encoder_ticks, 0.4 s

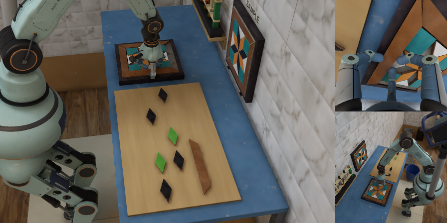R joints -18 30 114 11 26 -83, 402 172 30, -1 13 -99, -1 99 13, 30, tips 0 -27 133, 17 13 131, -17 13 131. Torso joints 254. Base. Camera 249 -1085 1003, 13 71 -69, 99 -17 1
1847,2386,3344,2171,2349,1107,30,0,-27,133,17,13,131,-17,13,131,254,0,0,2048

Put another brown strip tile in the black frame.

1847,2388,3345,2172,2348,1105,32,0,-27,132,23,13,131,-23,13,131,254,0,0,2048
